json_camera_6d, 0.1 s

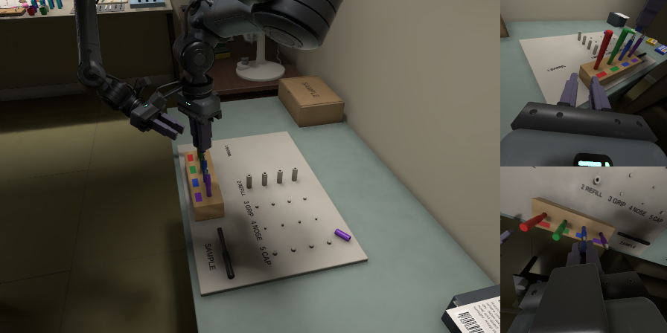R -111 -55 832, 0 80 60, 70 43 -57, 14. L -208 -99 1018, 86 50 -10, -40 55 -73, 25. Base. Camera 1409, 0 -80 -60
{"right": {"position": [-0.111, -0.055, 0.832], "rotation": [0.718, -0.414, 0.559, 0.696, 0.431, -0.574], "gripper": 0.014}, "left": {"position": [-0.208, -0.099, 1.018], "rotation": [0.313, -0.670, -0.674, -0.403, 0.549, -0.732], "gripper": 0.025}, "base": [0.000, 0.000, 0.000]}

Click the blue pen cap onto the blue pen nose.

{"right": {"position": [-0.111, -0.054, 0.833], "rotation": [0.718, -0.415, 0.559, 0.696, 0.431, -0.574], "gripper": 0.000}, "left": {"position": [-0.208, -0.099, 1.018], "rotation": [0.313, -0.670, -0.674, -0.403, 0.549, -0.732], "gripper": 0.025}, "base": [0.000, 0.000, 0.001]}
